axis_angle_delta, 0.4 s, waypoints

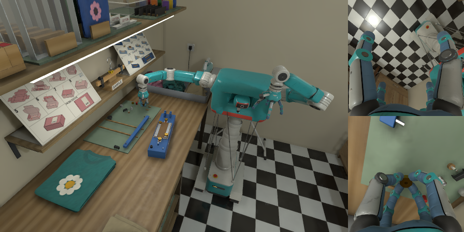R 240 -713 905, 0 -1 -100, -35 -94 1, 16, tips 0 -15 123, 15 0 122, 0 14 123, -14 0 123. L 399 131 1165, 1 0 -100, 0 -100 0, 126, tips 0 73 123, 73 0 123, 0 -73 123, -73 0 123. Base. Camera 1458 -81 1773, -78 -24 -58, -32 95 4

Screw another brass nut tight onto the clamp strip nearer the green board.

right position: 7.4 11.5 4.1; rotation: 0.27 -0.44 0.86 0.4; gripper: 0.1; thumb: 0.0 1.4 -0.8; index: -1.5 0.1 -0.8; middle: 0.1 -2.1 -1.2; ring: 1.8 0.0 -1.0
left position: 0.0 0.0 0.0
base: 0.0 0.0 0.0
